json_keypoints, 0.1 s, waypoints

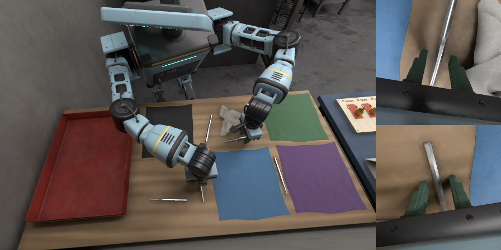R 663 -112 862, 0 0 -100, 26 96 0, 36. L 571 150 865, 1 0 -100, -98 19 -1, 36. Base. Camera 819 -199 1597, -48 16 -86, 38 92 -4
{"right": {"points": [662.8, -111.7, 982.1, 655.7, -139.0, 862.2, 670.3, -85.3, 862.0]}, "left": {"points": [570.0, 149.4, 985.3, 543.5, 155.0, 865.0, 598.6, 144.1, 865.5]}, "base": [0.0, 0.0, 0.000]}

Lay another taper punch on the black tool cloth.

{"right": {"points": [663.0, -111.4, 980.4, 660.4, -121.7, 860.5, 665.7, -102.4, 860.4]}, "left": {"points": [570.5, 150.4, 985.1, 561.3, 151.5, 865.0, 581.0, 147.5, 865.1]}}
